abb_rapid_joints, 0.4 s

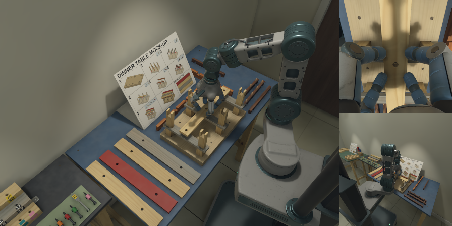R joints 72 -82 1 124 -1 55 66, 400 -108 963, 0 1 -100, 56 -83 -1, 51, tips 0 -35 158, 35 0 158, 0 35 158, -35 0 158. Torso joints 587. Base. Camera 162 686 1881, 30 -57 -76, -88 -47 0
MoveAbsJ [72.4,-81.9,0.9,124.3,-0.6,54.8,66.1], vmax, fine, tool0;
g_MoveTo 51.0;
Set_thumb [0.0,-35.1,157.7];
Set_index [34.9,0.0,158.1];
Set_middle [0.0,34.9,158.0];
Set_ring [-35.2,0.0,157.7];
Set_torso [587.0];
Set_base [0.0,0.0,0.0];

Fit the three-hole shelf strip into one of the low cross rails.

MoveAbsJ [72.7,-81.7,1.8,125.6,-1.2,52.3,66.3], vmax, fine, tool0;
g_MoveTo 36.5;
Set_thumb [0.0,-22.3,153.5];
Set_index [16.1,0.0,151.6];
Set_middle [0.0,17.1,151.7];
Set_ring [-18.3,0.0,151.8];
